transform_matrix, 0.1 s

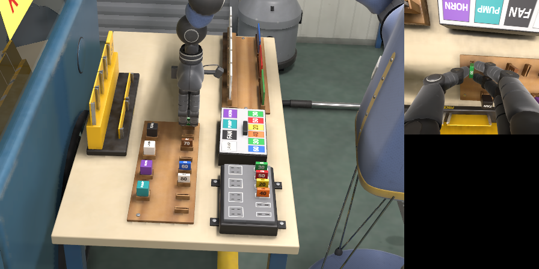R 631 35 49, 1 0 -100, -12 99 0, 7, tips 0 -16 177, 15 14 178, -15 13 179. Camera 387 1488 1067, 11 -80 -59, -99 -16 3
matrix: -0.992 -0.124 0.008 0.631 -0.124 0.992 0.003 0.035 -0.008 0.002 -1.000 0.049; gripper: 0.007; thumb: 0.000 -0.016 0.177; index: 0.015 0.014 0.178; middle: -0.015 0.013 0.179

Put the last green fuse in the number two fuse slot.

matrix: -0.992 -0.124 0.008 0.631 -0.124 0.992 0.003 0.036 -0.009 0.002 -1.000 0.054; gripper: 0.000; thumb: 0.000 -0.010 0.174; index: 0.015 0.009 0.176; middle: -0.015 0.007 0.176
